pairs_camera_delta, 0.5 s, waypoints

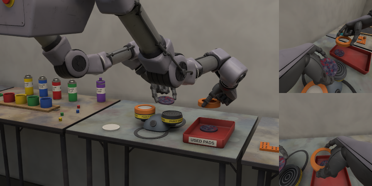R 273 36 1404, -51 67 54, 64 -12 76, 52, tips 15 4 125, 25 95 126, 5 45 63, -12 43 56, -28 40 51. L 102 21 1465, 23 95 -20, -84 9 -54, 43, tips 14 -7 124, 24 -86 126, 5 -45 65, -12 -41 58, -27 -39 52. Base. Camera 499, -1 -97 -24

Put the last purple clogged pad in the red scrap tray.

R: position x=+0 y=+0 z=+0 grip=-14 thumb thumb_x=+7 thumb_y=+46 thumb_z=-8 index index_x=-4 index_y=-52 index_z=-9 middle middle_x=+0 middle_y=-1 middle_z=+0 ring ring_x=+0 ring_y=-1 ring_z=+0 little little_x=+1 little_y=-1 little_z=+1 | L: position x=-7 y=-8 z=+9 rotation rx=+2.4 ry=-2.3 rz=+0.5 grip=-14 thumb thumb_x=+2 thumb_y=-7 thumb_z=+0 index index_x=+0 index_y=+6 index_z=+0 middle middle_x=+0 middle_y=+0 middle_z=-1 ring ring_x=+0 ring_y=+0 ring_z=+0 little little_x=+0 little_y=+0 little_z=+0 | base forward=+0 left=+0 turn_left=+0.0
